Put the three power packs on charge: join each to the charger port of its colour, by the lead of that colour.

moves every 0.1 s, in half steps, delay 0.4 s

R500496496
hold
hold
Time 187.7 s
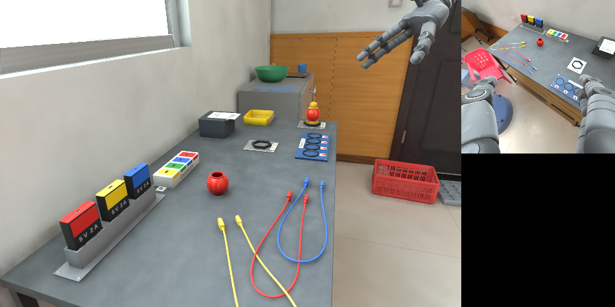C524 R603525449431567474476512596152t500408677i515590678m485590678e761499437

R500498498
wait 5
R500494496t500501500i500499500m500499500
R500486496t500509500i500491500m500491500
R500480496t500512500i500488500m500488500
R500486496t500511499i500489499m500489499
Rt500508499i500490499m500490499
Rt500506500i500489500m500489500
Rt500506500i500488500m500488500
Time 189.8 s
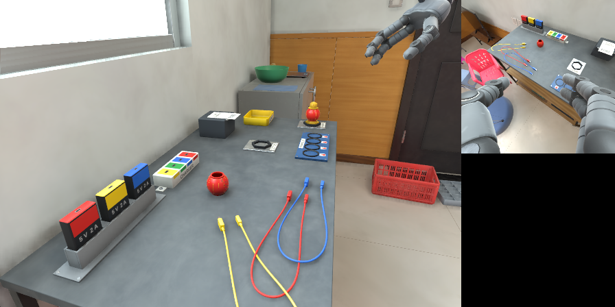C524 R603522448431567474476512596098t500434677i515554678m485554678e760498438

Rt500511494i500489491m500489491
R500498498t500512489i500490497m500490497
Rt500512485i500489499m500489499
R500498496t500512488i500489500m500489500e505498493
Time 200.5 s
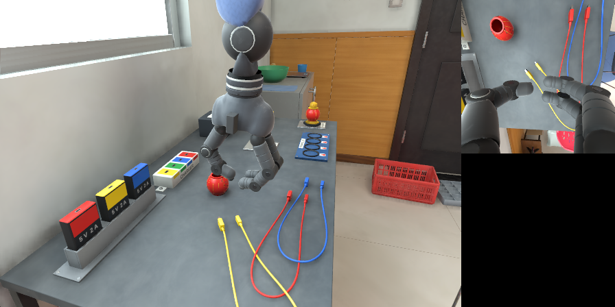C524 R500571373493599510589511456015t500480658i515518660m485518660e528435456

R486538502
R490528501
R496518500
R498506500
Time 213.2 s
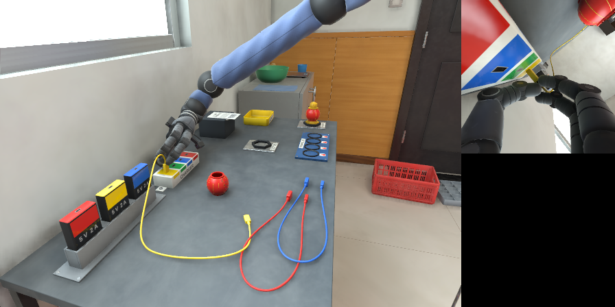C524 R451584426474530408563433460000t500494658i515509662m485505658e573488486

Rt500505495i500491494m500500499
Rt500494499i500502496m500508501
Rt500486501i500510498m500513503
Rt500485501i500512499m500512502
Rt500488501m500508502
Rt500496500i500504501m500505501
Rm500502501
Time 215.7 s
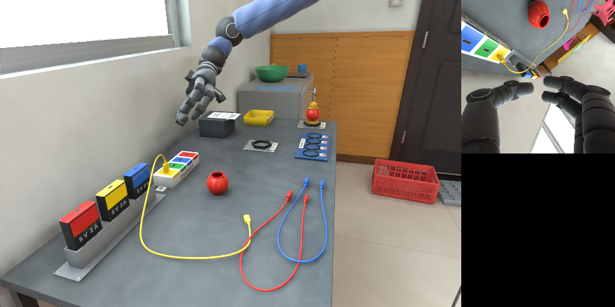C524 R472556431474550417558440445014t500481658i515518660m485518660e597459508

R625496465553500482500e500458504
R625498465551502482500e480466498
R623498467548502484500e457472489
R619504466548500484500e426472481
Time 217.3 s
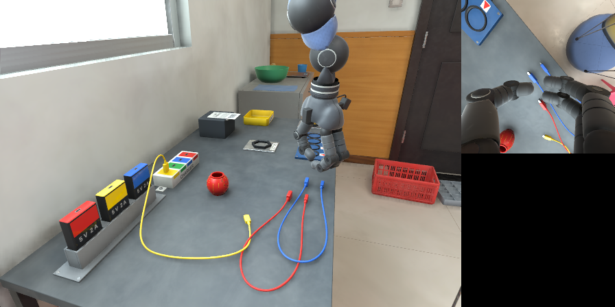C524 R550584414501599512543511410014t500481658i515518660m485518660e572452497

hold
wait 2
R492506497
R482516496
R476528495502502500500
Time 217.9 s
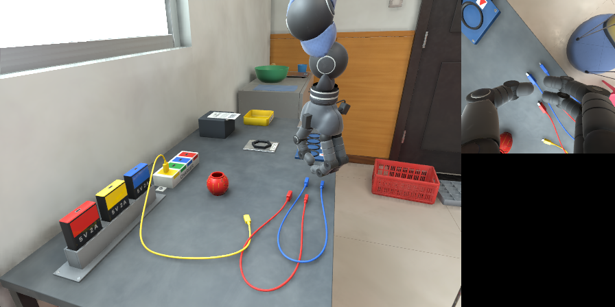C524 R550586414501599513543511411014t500481658i515518660m485518660e572453496

R472534497
R478534495
R488528497500500502500
R496522498
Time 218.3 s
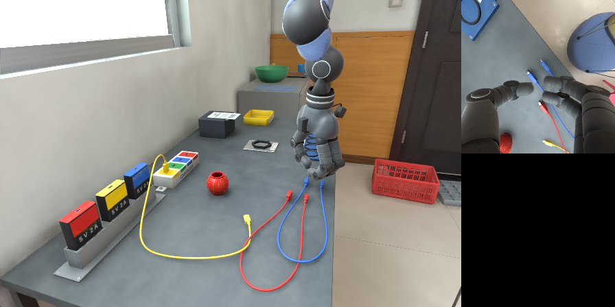C524 R547589414501599513543511410014t500481658i515518660m485518660e571455496

R502518498e506508503
R502514498
R500510498
R500512498
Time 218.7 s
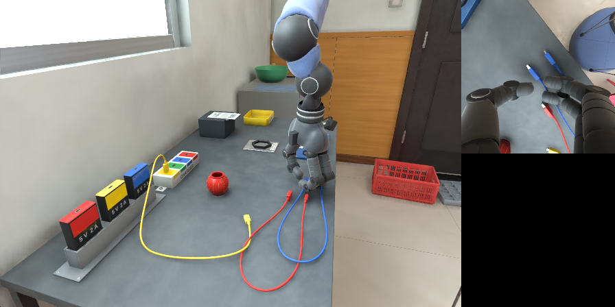C524 R543596414501599513542511410014t500481658i515518660m485518660e569459493

R500514500
Rm500503503
Rm500504503
Rm500504504
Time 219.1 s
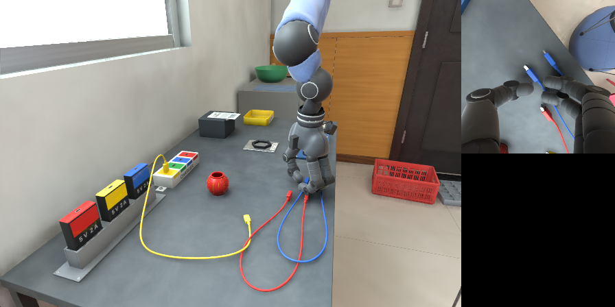C524 R543598413501599512543510410013t500481658i515518660m485516658e569461493

hold
Rm500504504
Rm500505505
Rt500504500i500496500m500500503
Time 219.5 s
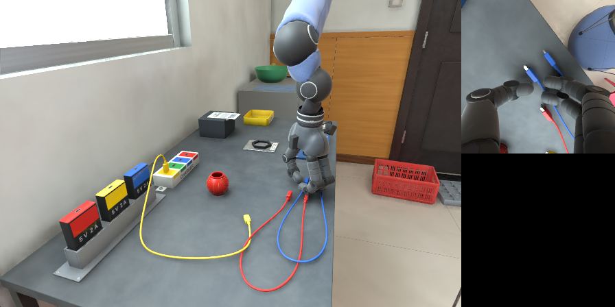C524 R543599413501599510543509410014t500481658i515518660m485516658e571461494

Rt500505500i500495500m500498502
Ri500495500m500497501
Rt500504500i500495500m500497501
Ri500495500
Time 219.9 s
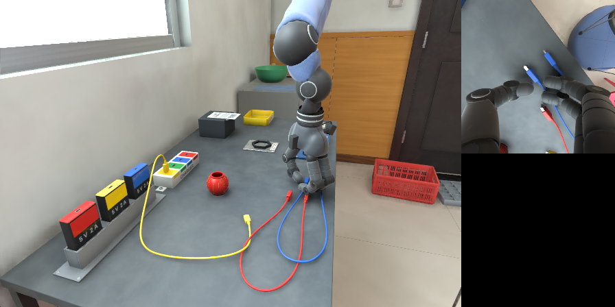C524 R543599413500600510543509410014t500481658i515518660m485517659e571461494

Rt500503500i500495500m500497501
Rt500503500i500495500m500502501
Rt500504500i500499500
Rt500502498i500496498m500501501
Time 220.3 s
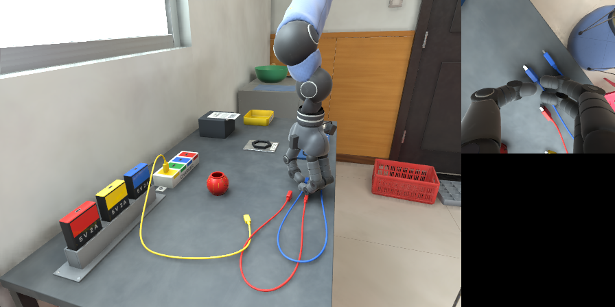C524 R543599413500600510543509410004t500487658i515512660m485515659e571461494

Rt500503498i500496497m500499501
Rt500502498i500496498
Ri500496499
R502498498t500503498i500496498m500499500
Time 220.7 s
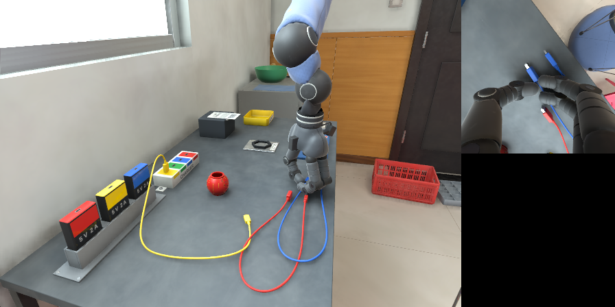C524 R543600414501599511543510410000t500490658i515509661m485513658e571461494

R502490498i500495498
R502482498t500503499i500496499m500500501
R500472498t500501500i500498500m500501502
R500462498i500497499m500501501
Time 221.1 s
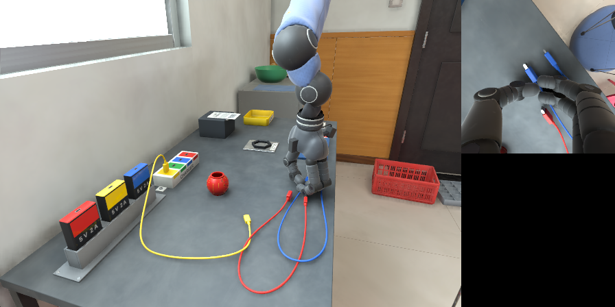C524 R543600413500599513542511410000t500491657i515507659m485511658e569462493

R500450496t500502499
R502442496
R502438496e505460511
R502440498e503458508
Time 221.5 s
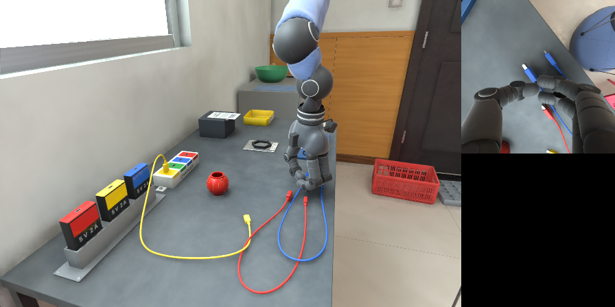C524 R543596414500599513542512410000t500491658i515507660m485511659e569460493

R500454498e503468506
R500470498
R500484498
hold
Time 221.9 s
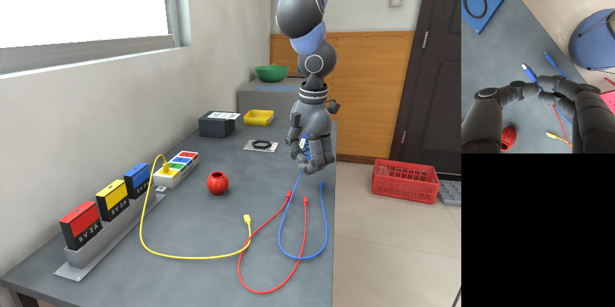C524 R543583413500599513542512410000t500491658i515507660m485511659e569453495

hold
hold
hold
R502482496498500500500
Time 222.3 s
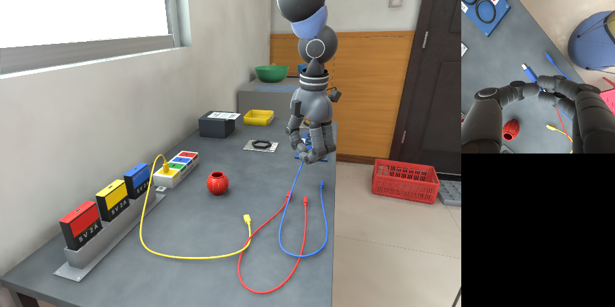C524 R543578414500599513542512410000t500491658i515507660m485511659e569447495

R502464496e518474516
R500442498496500502500e518440518
R502422498492500503500e533420524
R502402498487500505500e560422536
R502384500485498504500e585428545
